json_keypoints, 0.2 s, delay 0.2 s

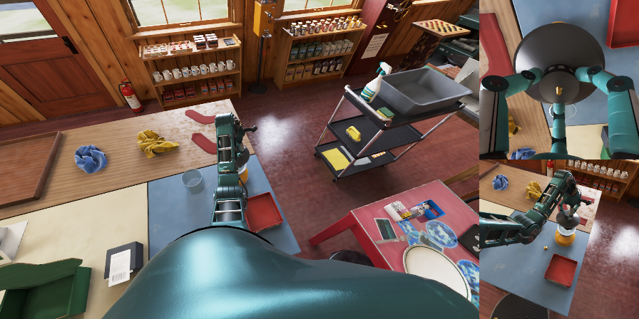R 604 -157 1058, 0 0 -100, -80 60 0, 51, tips 0 -34 153, 30 17 153, -29 17 153. Camera 99 -22 1710, 55 -18 -81, -31 -95 0
{"arm": {"points": [604.3, -157.4, 1178.4, 632.6, -178.0, 1058.2, 575.7, -135.7, 1058.5], "thumb": [0.0, -34.0, 152.8], "index": [29.7, 17.1, 153.3], "middle": [-28.6, 16.5, 153.0]}}

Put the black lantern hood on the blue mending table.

{"arm": {"points": [604.5, -157.5, 1182.0, 625.5, -172.6, 1061.9, 583.1, -141.2, 1062.2], "thumb": [0.0, -17.7, 147.2], "index": [10.9, 5.7, 145.6], "middle": [-12.0, 6.1, 145.3]}}
